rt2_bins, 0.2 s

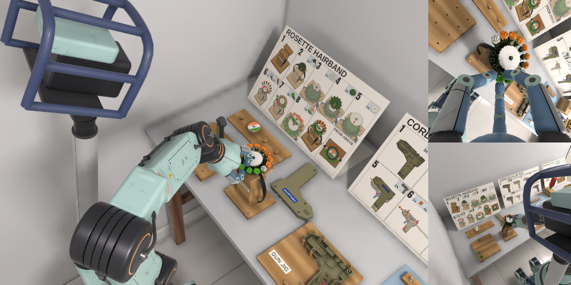R 320 105 1006, 57 1 -82, 28 -94 18, 14, tips 0 -14 146, 13 8 146, -14 8 146. Base. Camera -145 -451 1959, 36 53 -76, 83 -56 0

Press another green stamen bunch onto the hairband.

0 128 128 128 128 128 128 255 128 128 128 128 128 128 128 128 128 128 128 128
